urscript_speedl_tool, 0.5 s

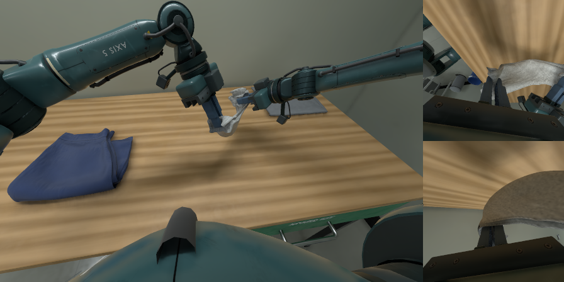R 107 303 497, -61 55 57, -64 8 -76, 6. L 17 250 315, 41 89 -19, 43 0 90, 7. Base. Head -9 46. Camera 1240, 0 72 70, 100 0 0

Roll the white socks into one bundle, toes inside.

speedl(in_tool([-0.004, 0.036, 0.001, -0.06, -0.02, -0.68]), a=5) # right
rq_move(238) # right
speedl(in_tool([-0.005, -0.018, 0.005, 0.01, -0.03, -0.01]), a=5) # left
rq_move(237) # left
set_base([0.000, 0.000, 0.000])
set_head([0.00, 0.00])
